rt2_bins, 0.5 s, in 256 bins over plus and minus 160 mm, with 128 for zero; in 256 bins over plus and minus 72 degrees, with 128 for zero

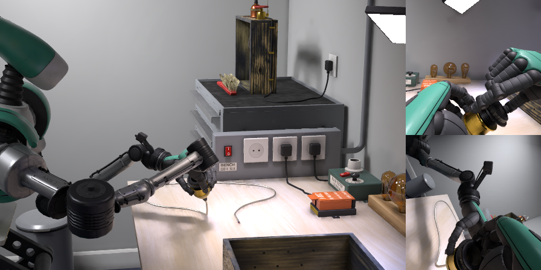R 563 -33 917, 33 51 -79, -34 85 41, 44, tips 15 6 124, 15 87 125, 6 43 74, -10 40 66, -21 39 59. L 573 -9 890, 27 -78 -57, -92 -4 -39, 40, tips 15 -19 124, 21 -73 125, 4 -75 125, -12 -68 122, -28 -70 109. Camera 309 -1719 1455, 15 96 -24, 99 -16 0

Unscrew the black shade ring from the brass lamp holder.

0 128 127 128 140 162 83 138 128 128 128 128 128 128 128 128 128 128 129 129 128 128 128 128 128 128 128 128 128 189 128 128 128 128 128 128 128 128 128 128 128 128 128 128 128
